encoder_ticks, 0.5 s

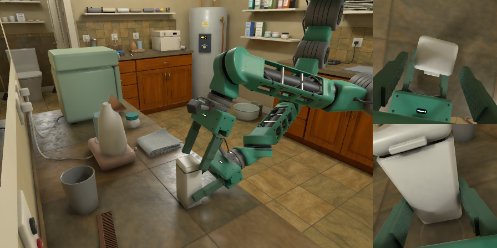R joints -32 26 7 50 106 29 64, 701 94 37, 95 14 -29, 14 -99 0, 61. L joints -15 24 39 44 139 101 -9, 681 90 127, 43 6 -90, 14 -99 0, 78. Torso joints 413. Base. Camera 880 589 459, -31 -86 -40, -94 34 -1
1681,2344,2122,2616,3259,2382,2776,61,1872,2326,2489,2550,3630,3193,1950,78,413,0,0,2048

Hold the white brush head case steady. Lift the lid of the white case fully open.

1682,2344,2119,2615,3254,2379,2783,46,1873,2331,2483,2546,3633,3186,1953,56,413,0,0,2048
